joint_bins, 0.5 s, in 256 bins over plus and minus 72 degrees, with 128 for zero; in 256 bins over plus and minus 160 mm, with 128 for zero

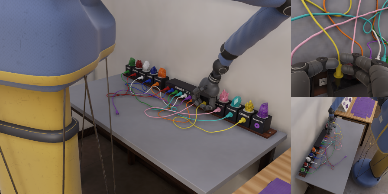R joints 66 70 -108 102 -33 -3 53, 613 -455 40, 18 32 -93, 45 81 37, 3, tips 0 -13 157, 15 9 159, -15 15 160. Torso joints 918. Base. Camera -837 -649 723, 86 30 -41, 34 -94 2

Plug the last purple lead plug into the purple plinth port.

128 128 128 129 128 128 128 32 128 125 128 128 131 128 128 130 128 128 128 128 128
